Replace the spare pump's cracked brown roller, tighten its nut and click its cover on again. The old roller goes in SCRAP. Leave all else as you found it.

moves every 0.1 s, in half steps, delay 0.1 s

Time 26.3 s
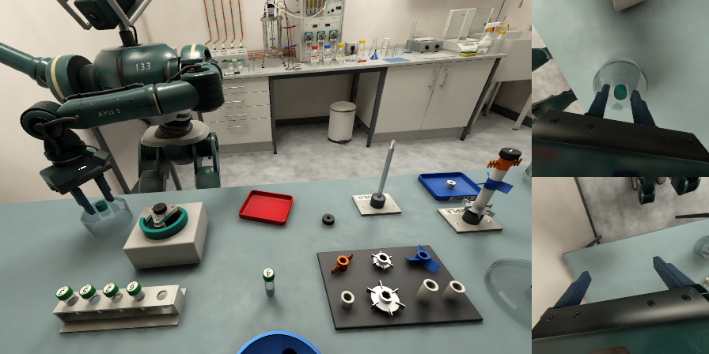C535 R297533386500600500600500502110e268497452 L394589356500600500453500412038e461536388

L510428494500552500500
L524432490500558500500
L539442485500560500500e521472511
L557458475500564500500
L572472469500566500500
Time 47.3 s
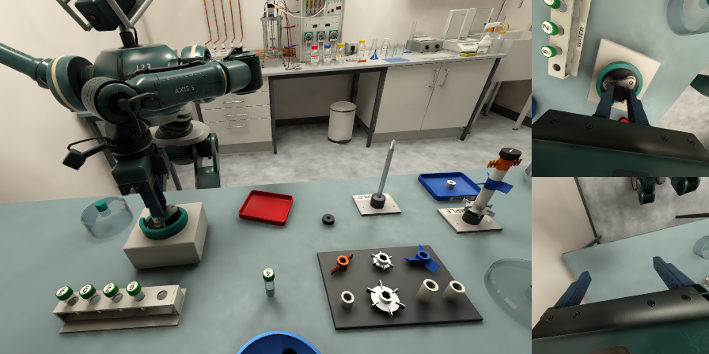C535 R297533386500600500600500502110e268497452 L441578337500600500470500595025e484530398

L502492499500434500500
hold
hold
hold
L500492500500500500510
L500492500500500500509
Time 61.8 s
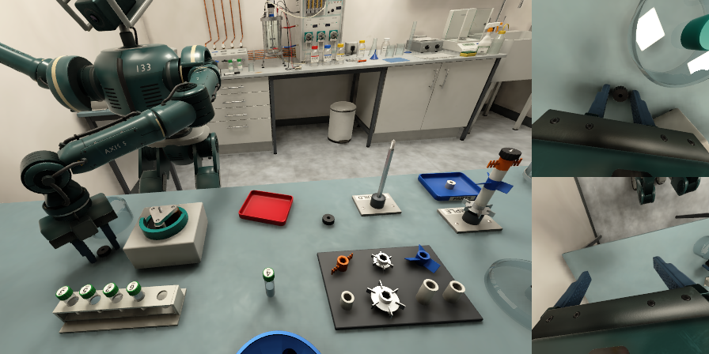C535 R297533386500600500600500502110e268497452 L403605332501600499572500570038e454544387

L502456499500522500500
L502434499500532500500
L504420500500542500500e503456501
L512414502502550499500e509452507
L525418503502554499507e516458507
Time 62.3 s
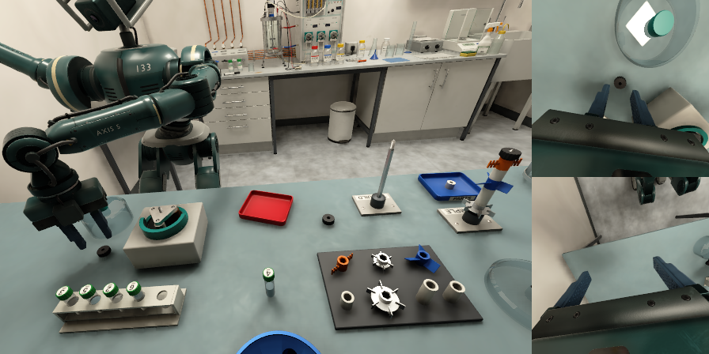C535 R297533386500600500600500502110e268497452 L403591332500600499586500551038e455537387

L543426505503558501500e532466509
L561434508500562500522e551468514
L582450511500564500500
L595470512502562499509
L601486512502558499500
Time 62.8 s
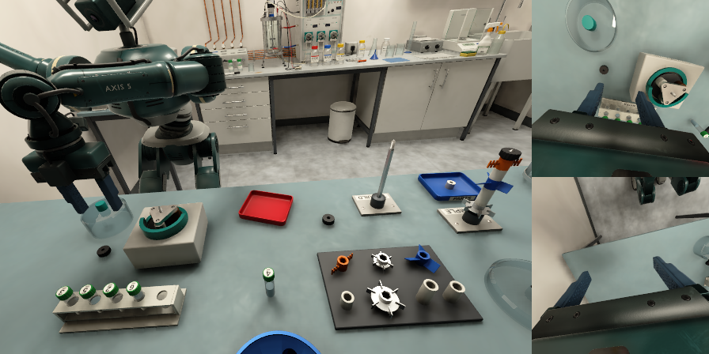C535 R297533386500600500600500502110e268497452 L417572334500600499600500498060e466528391

L595496512500550500500
L573500512500538500500
L548500507502526499500
L522500502502512499500
hold
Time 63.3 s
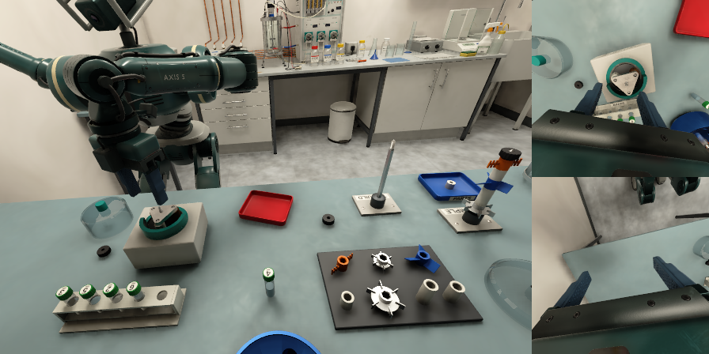C535 R297533386500600500600500502110e268497452 L439570337500600499591500458062e482529397

L500500500500500500500
hold
L500502500
L501516502
L501530502e504506500
L498536501
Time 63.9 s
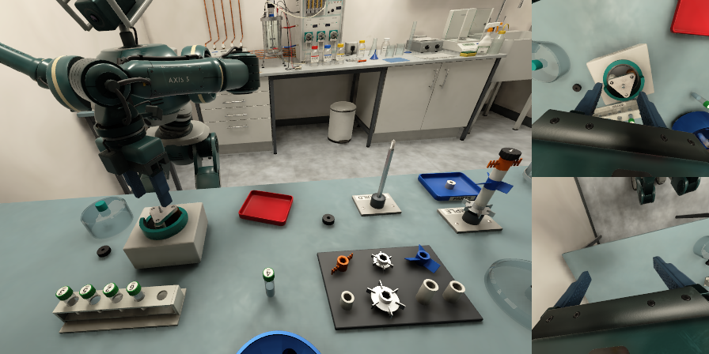C535 R297533386500600500600500502110e268497452 L440573337500600500590500456062e483530397

L498536501
L500532500
L500524500
L500512500
L501504502
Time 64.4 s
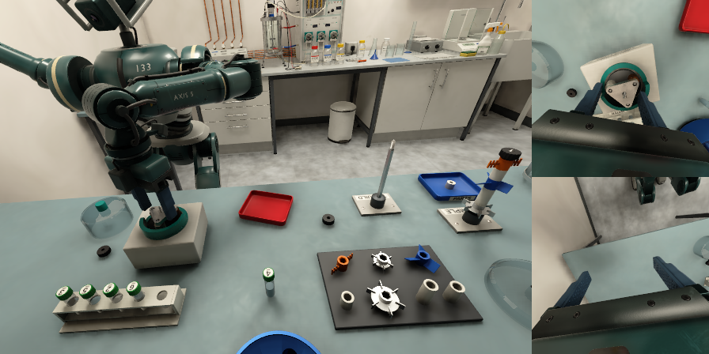C535 R297533386500600500600500502110e268497452 L440581337500600500590500456062e484533397

hold
hold
L500500500500500500478
hold
hold
hold
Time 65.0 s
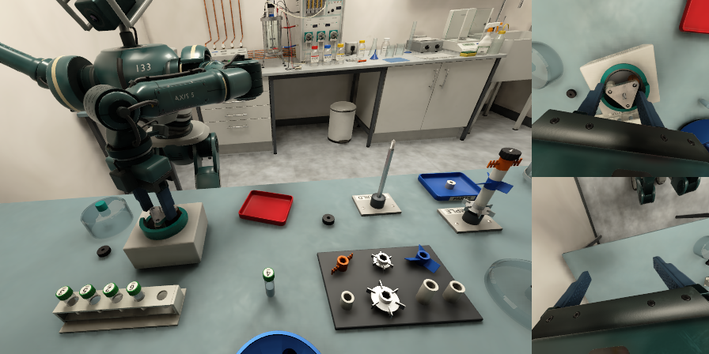C535 R297533386500600500600500502110e268497452 L440581338500600500590500456053e484534398

hold
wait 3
L497480499
L498460501
L495450504
L490454513
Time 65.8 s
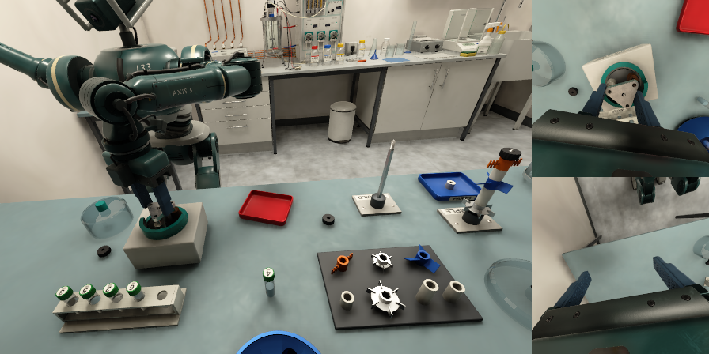C535 R297533386500600500600500502110e268497452 L440577338500600500590500456049e484532398

L481470529
L471486546e513488510
L457500564e515492511
L447508577e512496508
L446522582
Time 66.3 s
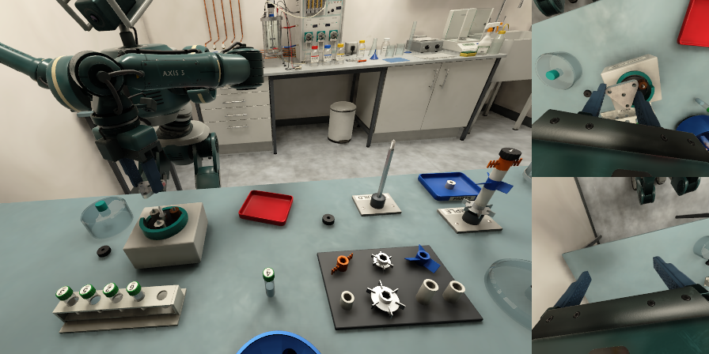C535 R297533386500600500600500502110e268497452 L433570347500600499590499456049e486528399

L451540577
L460562561
L471578546
L481590529
L490596517
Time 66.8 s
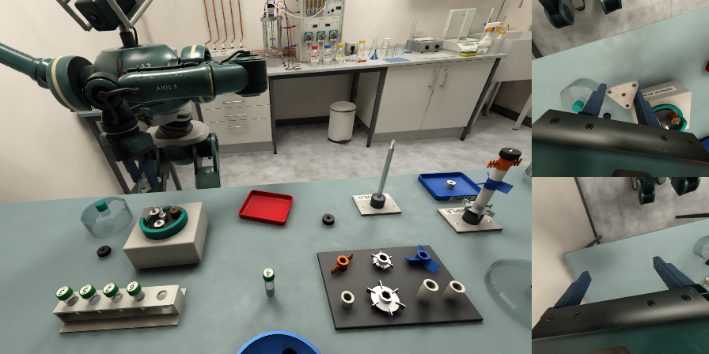C535 R297533386500600500600500502110e268497452 L421583365501600499590499456049e487533399

L496582506e499534496
L499564503e500524500
L500542500e499518498
L502526499e500512500
hold
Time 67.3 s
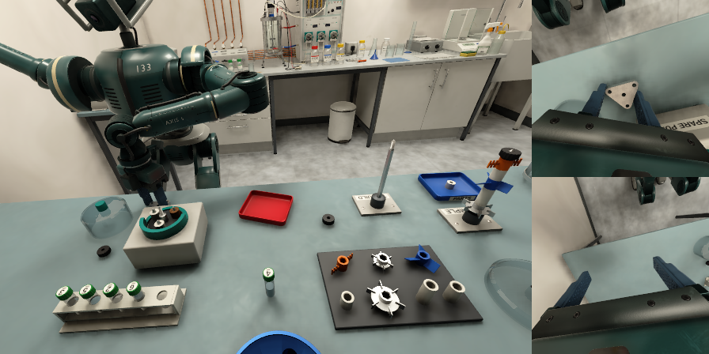C535 R297533386500600500600500502110e268497452 L419604368500600500590499456049e487542399

L500504500
hold
hold
L500502500500500500513
hold
hold
